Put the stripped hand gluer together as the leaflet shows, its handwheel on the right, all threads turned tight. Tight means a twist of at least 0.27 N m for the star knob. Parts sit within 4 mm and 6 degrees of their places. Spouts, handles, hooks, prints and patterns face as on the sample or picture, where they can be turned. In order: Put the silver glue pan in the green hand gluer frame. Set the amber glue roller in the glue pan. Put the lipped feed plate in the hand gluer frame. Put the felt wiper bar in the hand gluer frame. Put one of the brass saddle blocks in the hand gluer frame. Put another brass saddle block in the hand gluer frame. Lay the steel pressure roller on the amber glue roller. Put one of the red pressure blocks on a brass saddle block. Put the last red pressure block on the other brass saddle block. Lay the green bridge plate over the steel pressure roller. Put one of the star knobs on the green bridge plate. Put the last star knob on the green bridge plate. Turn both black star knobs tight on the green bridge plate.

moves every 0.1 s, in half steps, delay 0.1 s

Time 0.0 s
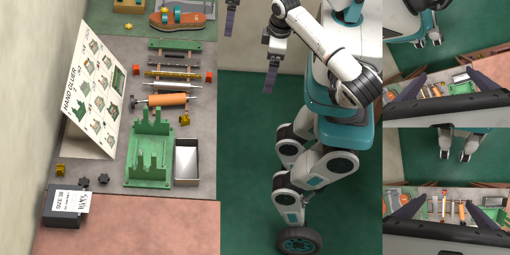C552 R552822621500600500485500401128e595767682 L577804543500600500485500401128e621748484

hold
B500500503
B501500511
B501500522
B502500532
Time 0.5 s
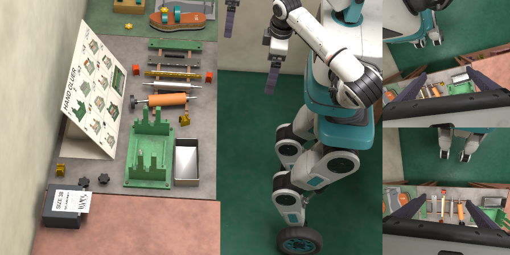C552 R551822619500600500487500401128e593767681 L578804542500600500487500401128e623748483

R500500498 L500500498 B502500542
L500500498 B502500551
R500500498 B503500559
B504500565
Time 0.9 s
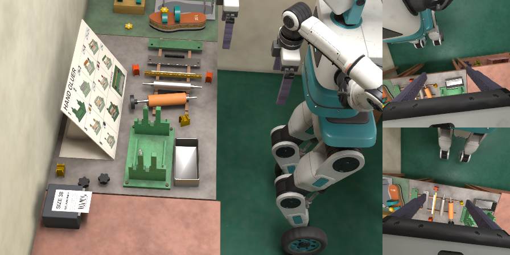C552 R547822604500600500501500400128e582767672 L585804531500600500501500400128e636748480

B504500570
R500500498 B504501574
L502500500 B504501576
L502500498 B504500577
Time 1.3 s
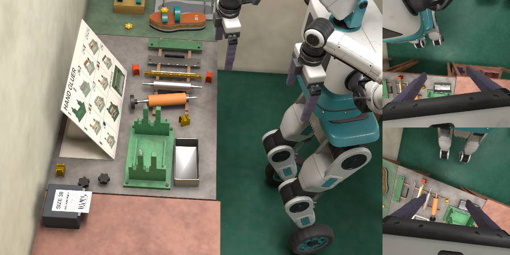C552 R545822579500600500524500403128e564766654 L598804516500600500524500403128e658748478

B503500576
B503500573
B504500569
B504500565
